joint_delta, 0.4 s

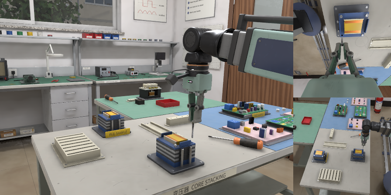R joints -1 99 19 19 0 -99 -88, 541 12 150, 0 0 -100, 100 0 0, 7. Torso joints 611. Base. Camera 25 510 343, 83 -52 -19, -53 -85 2

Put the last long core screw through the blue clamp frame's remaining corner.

R498488499499500512501493 B500500500
